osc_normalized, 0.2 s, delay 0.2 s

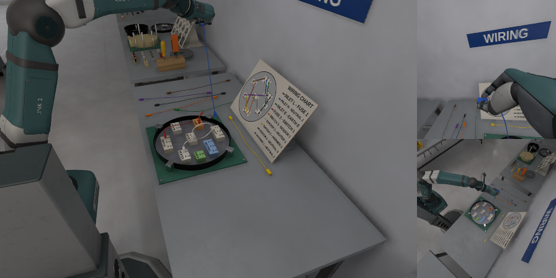R 496 -542 498, 74 -12 -66, -16 -99 0, 1, tips 14 35 125, 16 59 126, 7 45 64. Base. Camera -468 -317 766, 74 -19 -65, -25 -97 0

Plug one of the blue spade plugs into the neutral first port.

[-0.137, 0.013, 0.079, 0.000, 0.002, -0.038, 1.00, 0.006, 0.014, -0.008, 0.002, -0.015, -0.008, 0.000, 0.000, 0.000, 0.000, 0.000, 0.000]
